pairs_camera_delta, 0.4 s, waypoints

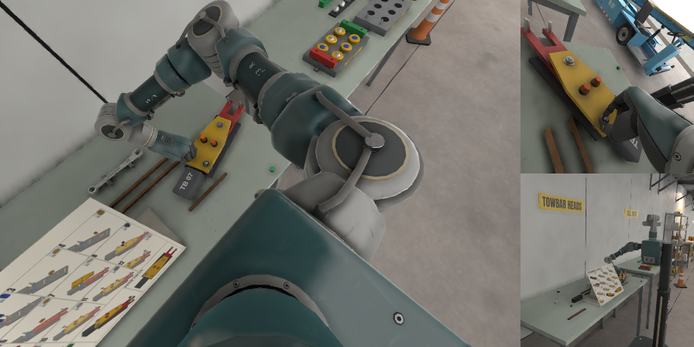R -245 -62 639, 1 36 93, 100 7 -4, 2, tips 13 36 123, 16 60 125, 7 45 64, -10 43 56, -22 41 52. Base. Head -49 69. Camera 638, 0 -36 -93

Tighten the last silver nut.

position x=-1 y=+2 z=+0 rotation rx=-0.3 ry=+2.5 rz=+7.3 grip=-2 thumb thumb_x=+8 thumb_y=+40 thumb_z=-23 index index_x=+9 index_y=-42 index_z=-27 middle middle_x=+0 middle_y=+0 middle_z=-1 ring ring_x=+0 ring_y=-1 ring_z=+0 little little_x=+0 little_y=+1 little_z=-1 | base forward=+0 left=+0 turn_left=+0.0 | head pan=+0.7 tilt=+0.0
